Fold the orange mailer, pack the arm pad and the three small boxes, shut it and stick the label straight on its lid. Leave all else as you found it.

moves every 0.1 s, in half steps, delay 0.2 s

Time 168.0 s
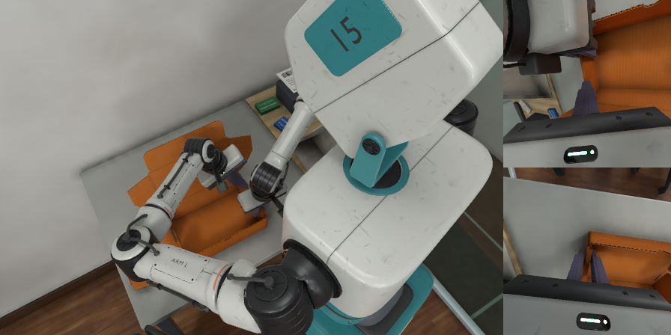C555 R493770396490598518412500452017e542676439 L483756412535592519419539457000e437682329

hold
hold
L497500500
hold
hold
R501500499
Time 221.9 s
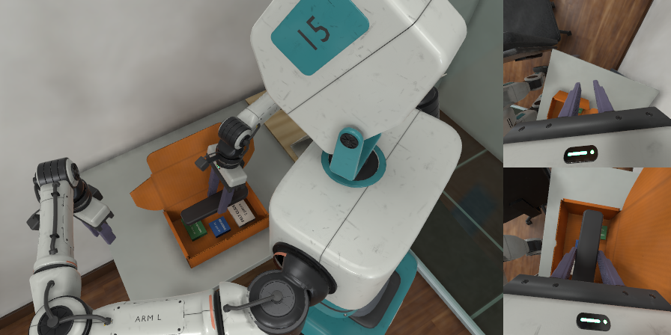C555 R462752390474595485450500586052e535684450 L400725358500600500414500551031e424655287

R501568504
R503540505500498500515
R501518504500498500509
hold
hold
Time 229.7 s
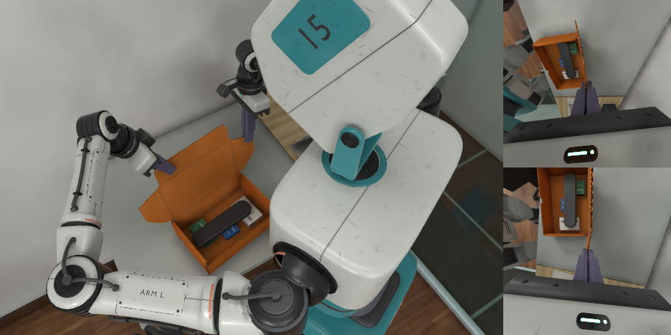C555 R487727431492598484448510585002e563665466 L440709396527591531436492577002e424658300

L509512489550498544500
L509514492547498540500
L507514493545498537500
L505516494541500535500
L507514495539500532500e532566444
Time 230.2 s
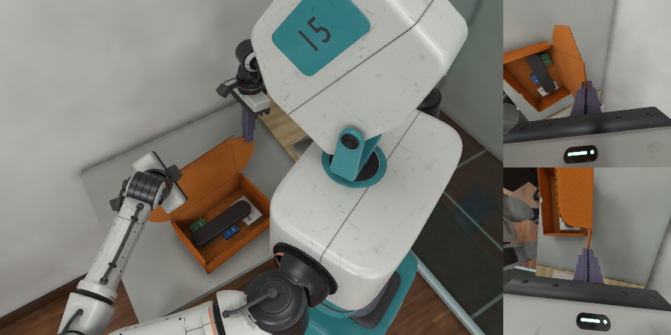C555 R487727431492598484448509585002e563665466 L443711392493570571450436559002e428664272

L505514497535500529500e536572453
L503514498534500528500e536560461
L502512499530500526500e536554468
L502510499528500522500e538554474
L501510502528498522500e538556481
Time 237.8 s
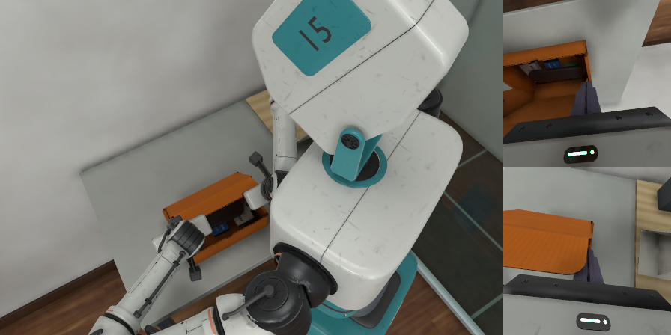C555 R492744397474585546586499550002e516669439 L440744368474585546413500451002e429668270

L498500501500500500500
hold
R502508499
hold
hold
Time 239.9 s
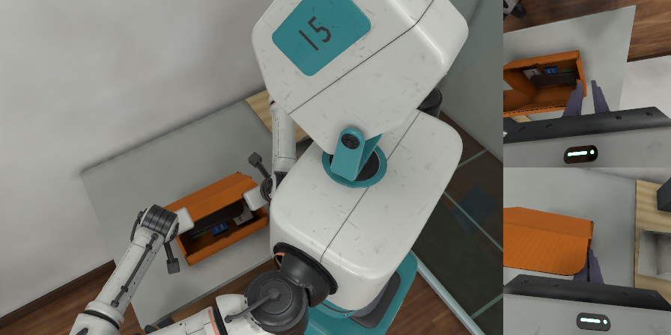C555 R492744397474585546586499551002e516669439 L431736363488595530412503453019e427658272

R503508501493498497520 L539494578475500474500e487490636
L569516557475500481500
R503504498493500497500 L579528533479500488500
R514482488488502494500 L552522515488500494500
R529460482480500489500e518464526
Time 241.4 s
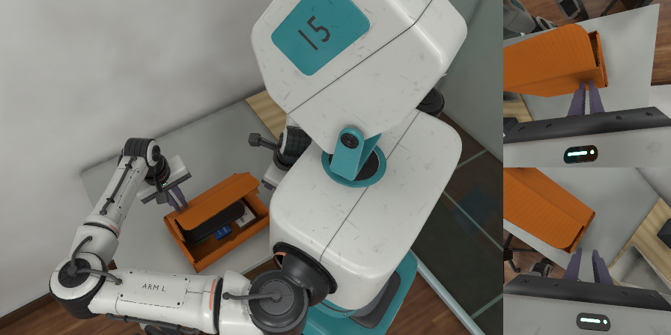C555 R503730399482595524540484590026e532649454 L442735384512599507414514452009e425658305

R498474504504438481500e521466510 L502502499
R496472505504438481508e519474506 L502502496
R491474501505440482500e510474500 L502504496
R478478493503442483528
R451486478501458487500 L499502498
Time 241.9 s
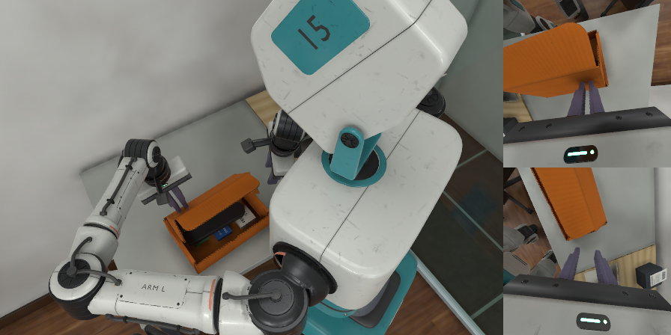C555 R502723400487597519479478595037e536640456 L443736383512599507414514451009e425659304

R427498461499476491537
R413506451498488494500 L501502497
R414508453498496497500
R448506470 L502502499
hold
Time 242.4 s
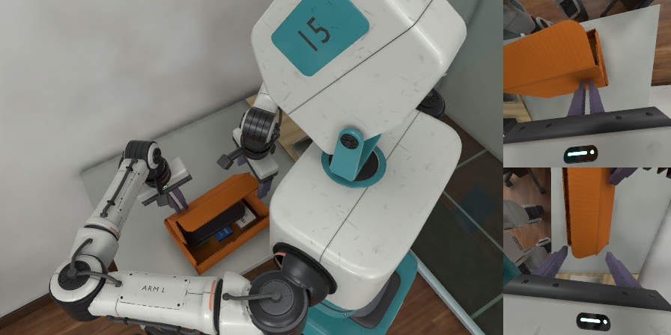C555 R485721391492598516451482585095e521641445 L443736382512599507414514451009e425659304

R498502501
hold
R500500500
hold
R502480496498494501500
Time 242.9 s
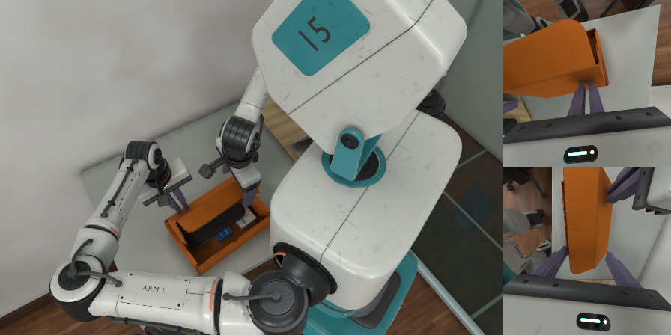C555 R481722388492598516451482585095e520642444 L443737382512599507414514451009e425659304

R506446491498478501500
R499442503500476500500
R486472529
R479510536
R485540525 L500502500
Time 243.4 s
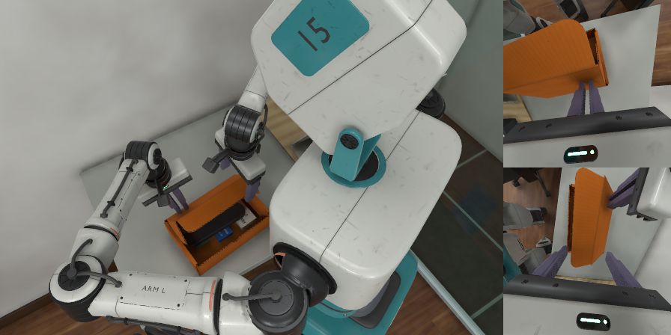C555 R480712389489598514441482578095e524638446 L443736382512599507414514451009e425659304

R498550504
R511542485
R519536475 L496506512499498498530
R519534475499498498500e486510490 L491514536495494496500
R516538481495498496500 L488520552494490495540
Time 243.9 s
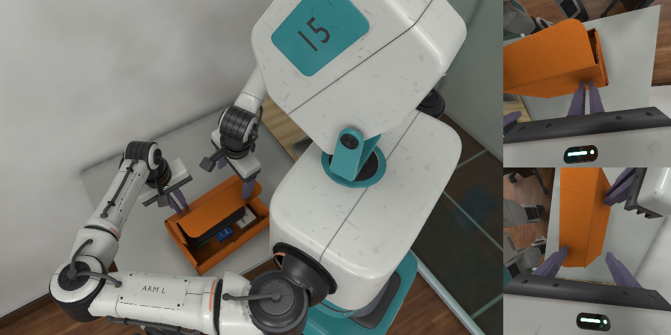C555 R480722391489598514441483579095e522644446 L443737383513599507414514451009e425659305

R511544485494500495500 L487522558494490495540
R509538489495500496500 L484522557494492495540
L484520555494490495540
L488532552494490495540
L494552543495492496540
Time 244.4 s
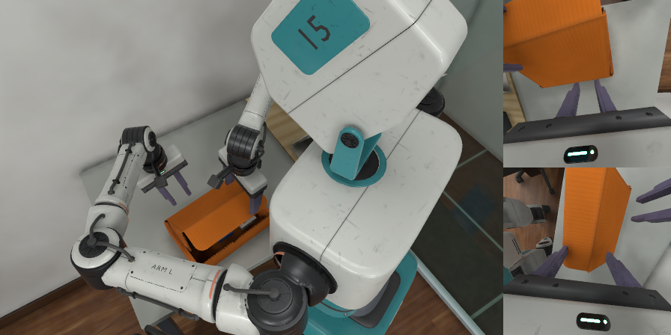C555 R483732386492599510440487579095e521648446 L439743397518598501419516443058e430664324

L500574529497496499533
L507590514498498501500e529542528
L509574503e519532516
L503534501
L500508500
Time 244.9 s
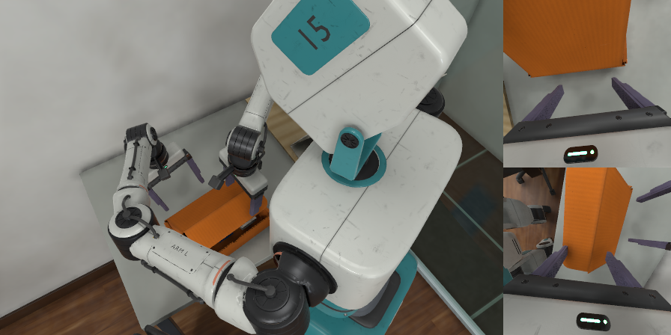C555 R483732386492599510440487579095e521648446 L439761405522598498423516439120e439674336

hold
hold
hold
L516502499502500499504
L533506499501500497508
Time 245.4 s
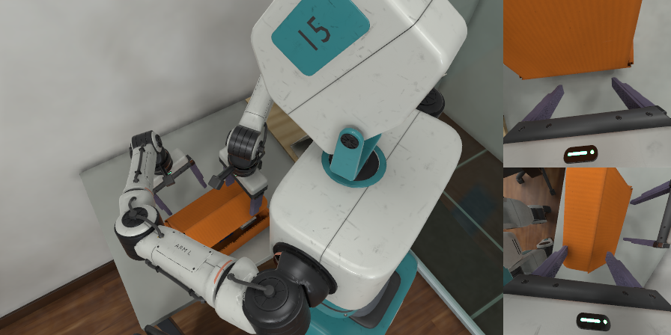C555 R483732386492599510440488579095e521648446 L440763405521598498423515439120e439675336

L539508497
R500506500499500498500 L537506497498498497500
R498526501498500497500 L520504498
R498548504495500496500
R494552509494500495500 L500500500
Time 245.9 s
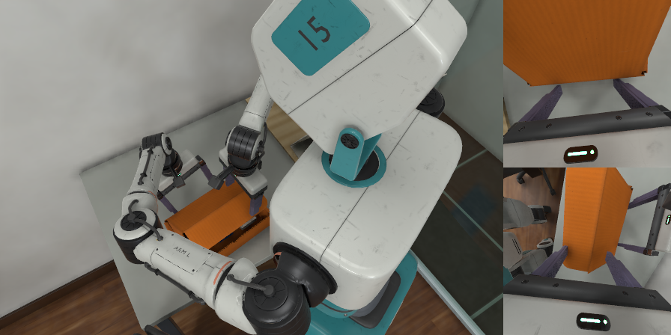C555 R483733386493599509440489579095e521650446 L448764404523597498423517438128e439676334

R490546514494500495500
R485540520492500496500
R481534525492500496500
R482528522
R486524519
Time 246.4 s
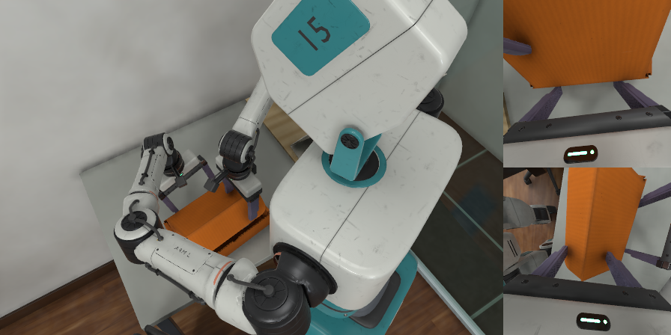C555 R481745389499600501439498579095e523658448 L448764405523597498424517438128e439676334

R496524505510500508500
R504526495516500513500 L503502498499502498500
R508522487512500511500
R510520486506500505500
R508514490
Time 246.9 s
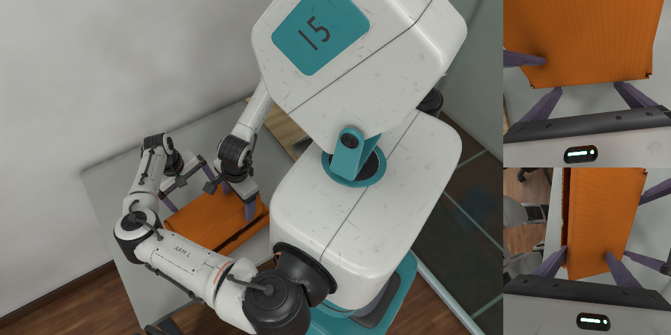C555 R479751391494599508439490579096e521660446 L448764405523597498424517438128e439676334

hold
hold
R504504495
hold
hold
L501500497
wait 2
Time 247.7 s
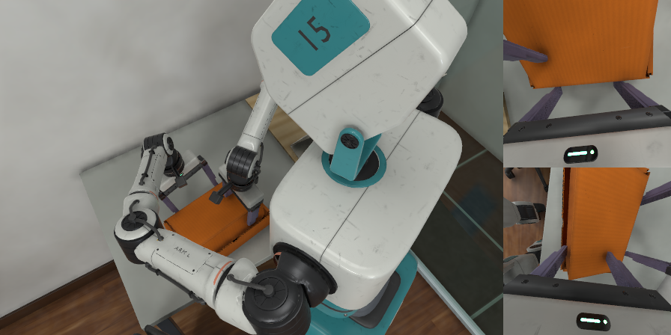C555 R480753390491599511440486579097e520661445 L448765405523597498423517438128e439676334

hold
R506510491490498492500
R509516489484498487500
R508520490481498486500 L500500500
R506520491484500487500
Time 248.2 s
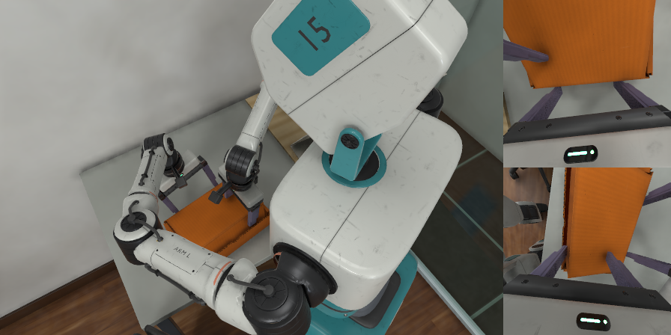C555 R481754389495600506439492578096e521662446 L448764404523597498423517438128e439676334

R504514492489500491500
R504508495491500494500
hold
hold
R515464519502512499500e514468517 L496462508
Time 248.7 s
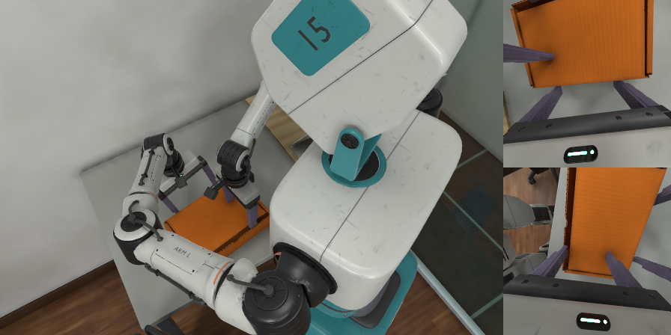C555 R481757389501600498438502579095e523665447 L448764404523597498423517438128e439676334

R529426546504528499504 L492426513500500500473
R543436577508546502500 L500422510494502502500
R556466602512560504508 L513440501487502502460
R557476614515566504500 L519456499487502502460e511466526
R557474614517566503507 L520468498485502503460e518474529
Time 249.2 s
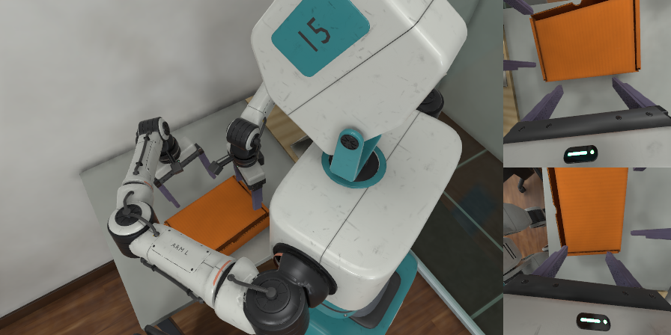C555 R490745405499600505467495594103e536655457 L449749406522597493423514438100e438669337

R546476609521566502500 L519474496485502503461
R534480605524564503503 L520476498485502503460
R524486602524564503500 L519476496484502501472
R517490598526564502503 L519478496486502500500
R514494595527564501500e500490500 L511486498491502501500
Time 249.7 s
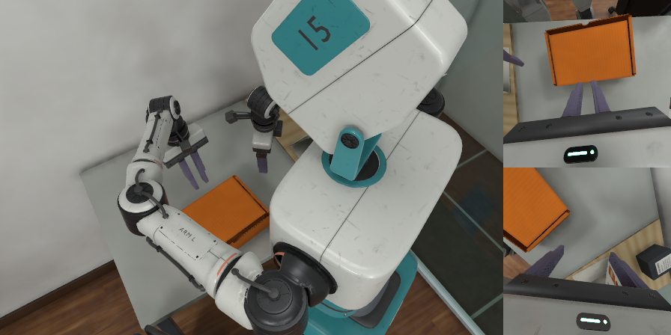C555 R501739435504597523529477593113e555651465 L454741405520596479421503438015e444664345

R512496591527564501500
R511496590527562503500
R514496590527562503504
R514496590526562502500
R511498587527562501503
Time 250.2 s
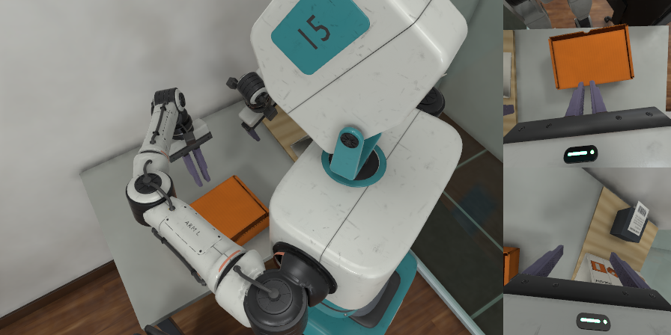C555 R505738461521590539577460550120e555651465 L455740405519595476421500439015e446663347

R511498587527562501500 L500500500
R513496586527562503500
R515496585527562503500
R512496584527562503504
R511498582527562503500
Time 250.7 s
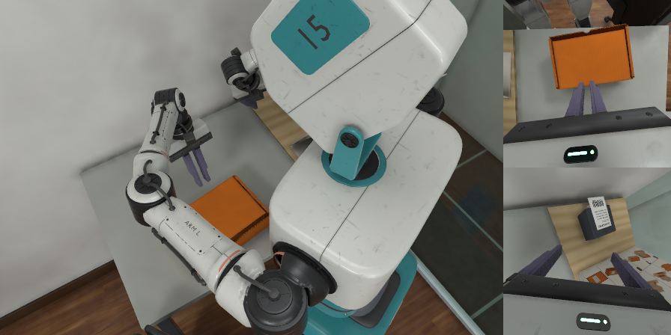C555 R509737485545580539589457486123e548654463 L456740405519595476421500439015e446663347

R511502582526558502500
R516516579520544501500
R520532574514530503500
R518530554508516502500
R506514523506504501500
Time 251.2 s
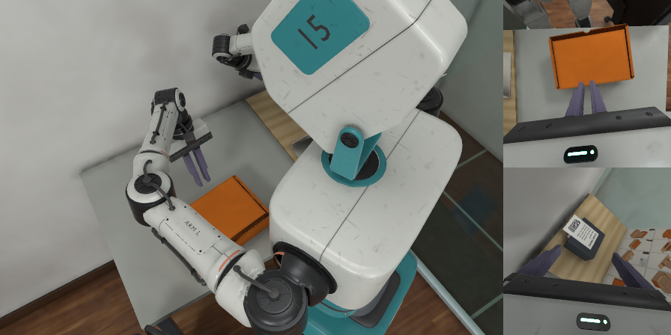C555 R513740507561575527570465438127e535664456 L456740405519595476421500439015e446663347

hold
hold
hold
hold
R516520509
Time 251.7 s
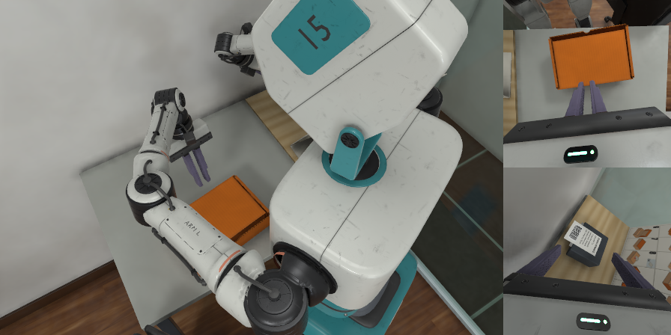C555 R514742510561574528569467436127e534666455 L456740405519595476421500439015e446663347

R530542516
R534552518
R531548517
R529540514
R525528512
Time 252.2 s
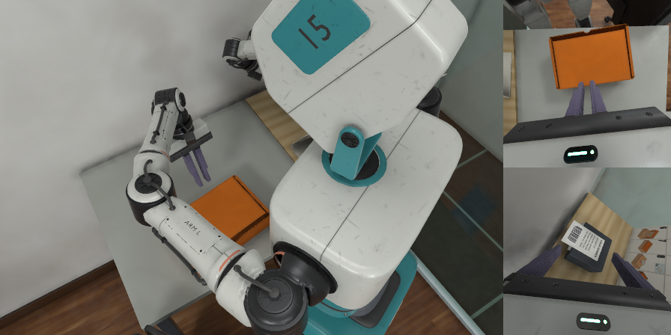C555 R521752514561574528569467436127e536672455 L456740405519595476421500439015e446663347

R515504507504504502500
R506480501507508503500
R505470497507510507500
R512474496506514513500
R519480499506520520500
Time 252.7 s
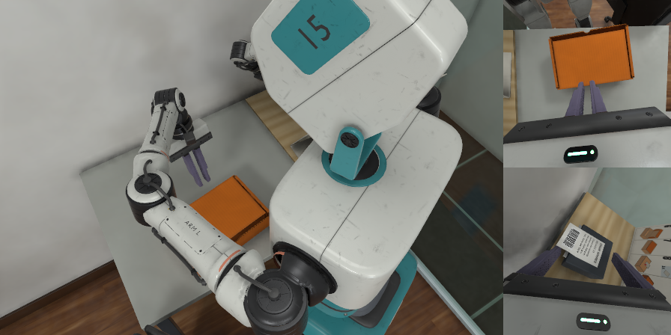C555 R525751515560575528567472431127e541670459 L455740405519595476421500439015e446663347

R522486500505522525486
R516492501504518524500
R508498504504512519471
R505502504504510517500
R505502507504510517462e536482507
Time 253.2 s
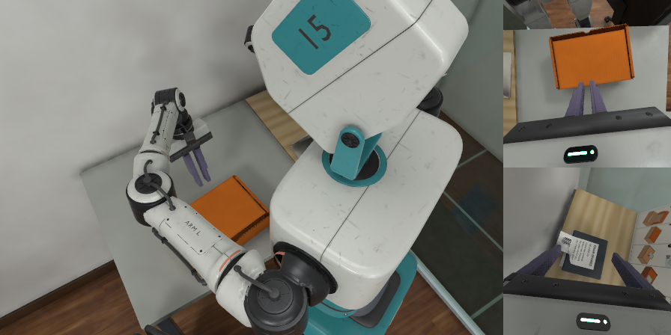C555 R529748515548584524559489420121e557663465 L456740405519595476421500439015e446663347

R502500506503510518500e533486506
R501498504503508518485
R499500503501508516500
R497500507503508518470
R494498512505504518500
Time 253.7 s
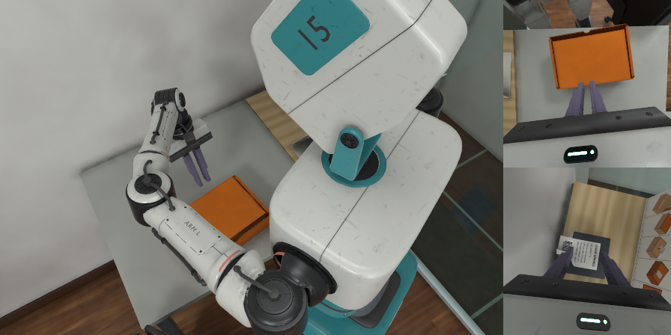C555 R530748517536591523552501415068e567660467 L456740405519595476421500439015e446663347

R491494518507500517462
R488494521504500512500
R487494524
R491498516
hold
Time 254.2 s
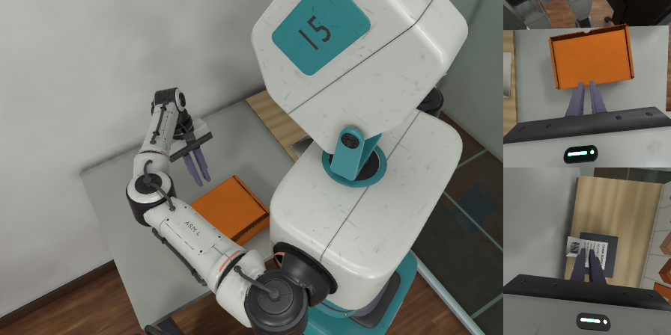C555 R527747522524594525550510414009e571659467 L456740405519595476421500439015e446663347

R500500500
R500500500502500499491
R500500500
hold
hold
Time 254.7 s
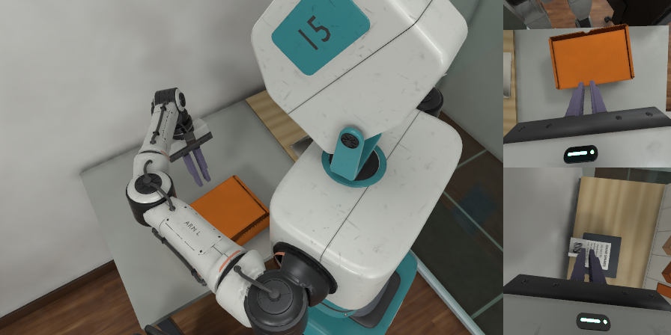C555 R526747522525593526550510414009e570659467 L456740405519595476421500439015e446663347

hold
hold
hold
hold
R508492509
R515488519
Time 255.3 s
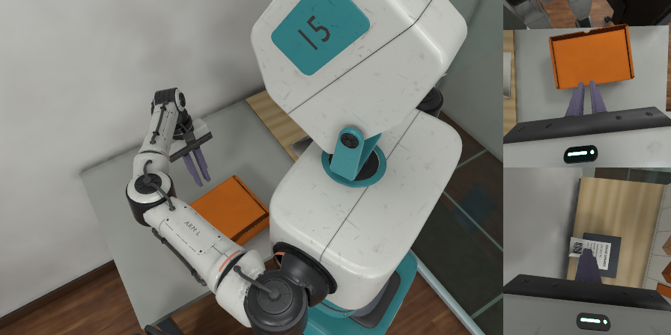C555 R527747522525593526550510414000e570659467 L456740405519595476421500439015e446663347

R508502526
R498516528
R495514518
hold
R500500500501500502500
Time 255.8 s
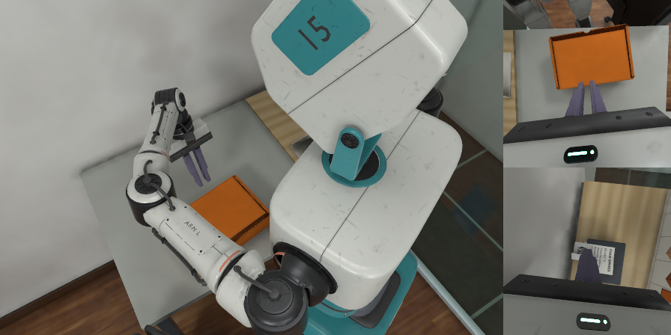C555 R528748528525593525550510414000e567661467 L456740405519595476421500439015e446663347

hold
hold
hold
hold
hold
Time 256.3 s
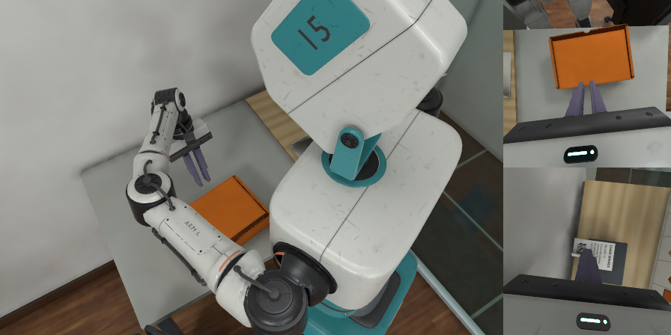C555 R528748528525593526550511414000e568661467 L456740405519595476421500439015e446663347

R500500500500500500514
R500500500500500500509
hold
hold
hold
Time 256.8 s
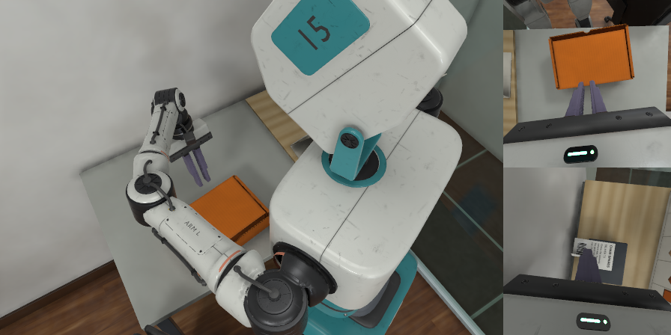C555 R528748528525593526550511414008e568661467 L456740405519595476421500439015e446663347

hold
R500498500
R502490499
R504482495500500500522
R500472490
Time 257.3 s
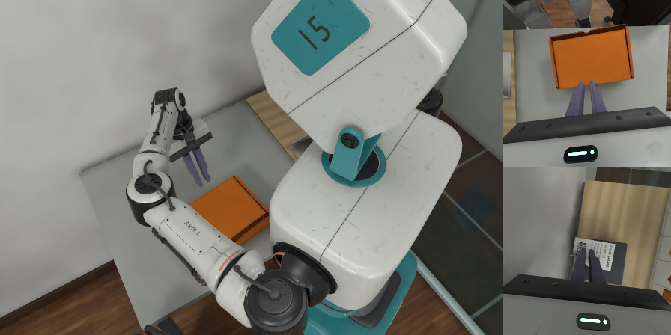C555 R528747528525593526550510414008e568660467 L456740405519595476421500439015e446663347

R499468488
R500480493
hold
R499500498
hold
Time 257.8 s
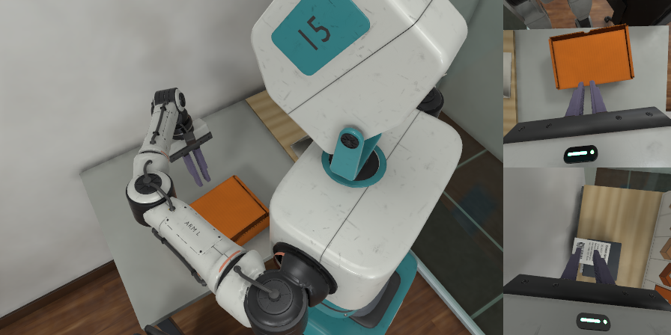C555 R528741526524593526550511414030e571657467 L456740405519595476421500439015e446663347

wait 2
R497502495497476485504
R493502490493452473509
R490502490493446468500
R492502491494446467504
R489504495494446467500e469496497
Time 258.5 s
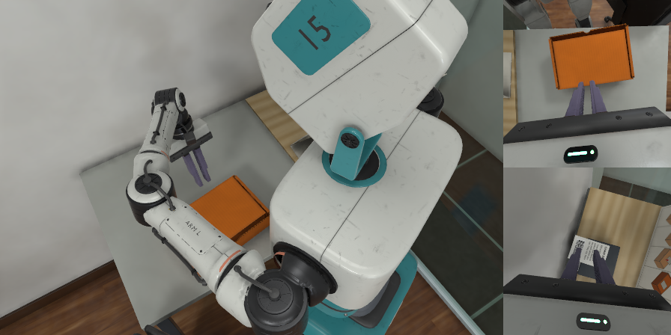C555 R527741524530591529569500428039e567658467 L456740405519595476421500439015e446663347

R488504496494448467500
R486504500493448468500
R483506504493446468504
R483508507494446470500
R481508511494446470500
